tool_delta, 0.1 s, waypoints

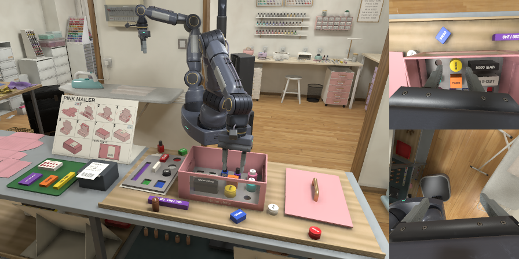R -313 222 1742, 0 100 0, -27 0 96, 110. L 134 499 816, -4 99 -14, -94 1 35, 49. Base. Camera 655, 0 40 92, 100 0 0

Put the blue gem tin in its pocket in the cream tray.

R500500500 L522489489498492517497 B500500500
